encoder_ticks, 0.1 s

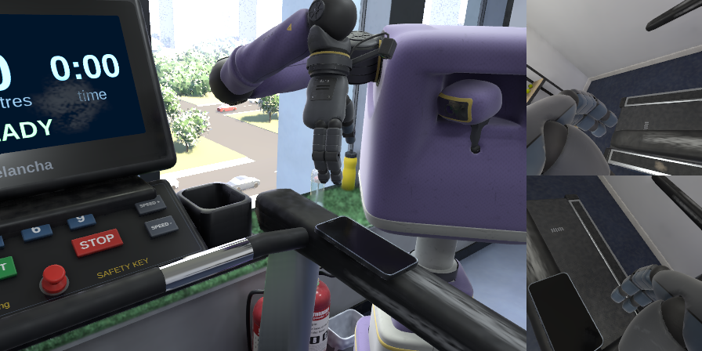R joints 76 57 -52 112 75 -103 68, 455 -290 1215, -25 22 -94, 91 -29 -31, 83, tips 17 -11 104, 26 92 107, 7 92 107. L joints 114 4 -76 74 72 -98 67, 515 -26 1371, 0 0 -100, -100 0 0, 83, tips 17 11 104, 26 -92 107, 7 -92 107. Torso joints 467. Camera 1101 -317 1413, -93 -13 -35, -14 99 2
2912,2695,1458,3327,2897,880,2827,83,17,-11,104,26,92,107,7,92,107,3345,2088,1182,2888,2865,935,2814,83,17,11,104,26,-92,107,7,-92,107,467

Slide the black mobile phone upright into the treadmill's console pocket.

2969,2623,1345,3284,2864,869,2916,83,17,-11,104,26,92,107,7,92,107,3346,2088,1182,2888,2865,935,2814,83,17,11,104,26,-92,107,7,-92,107,466
